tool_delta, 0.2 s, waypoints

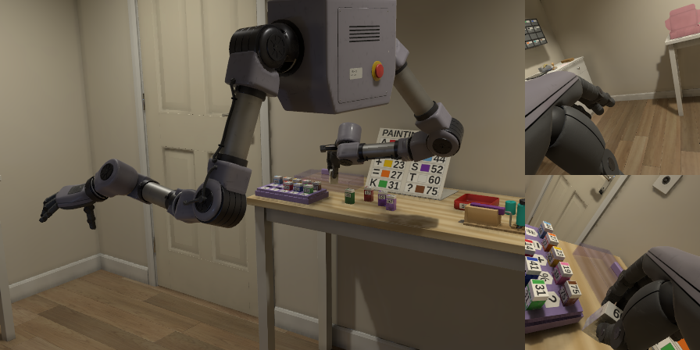R 231 469 2077, -3 95 31, -11 -31 94, 13, tips 15 31 124, 22 60 125, 5 60 125, -11 40 61, -27 37 55. L -515 451 1544, -30 87 39, 94 34 -5, 96, tips 15 12 123, 26 -105 124, 5 -106 125, -16 -106 122, -40 -102 103. Base. Camera 572, -1 22 98, 100 3 0

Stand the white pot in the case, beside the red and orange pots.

R534524492498497517487t502516495i499493497m500493497r500500498l500501498 L500498499500500500500 B500500500
